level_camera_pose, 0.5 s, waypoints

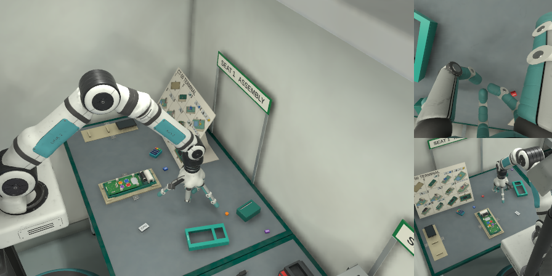R 15 1122 991, 0 100 0, 18 0 98, 18, tips 0 -17 133, 113 -37 129, 10 13 133, -10 14 132, -112 -36 130. Base. Camera 1182, 5 64 77, 100 -7 0
R504781498500600500518500598018t500500500i500500500m500500500r500500500l500500500 B500500500

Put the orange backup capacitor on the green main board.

R538787489500600500534500594018l498499498
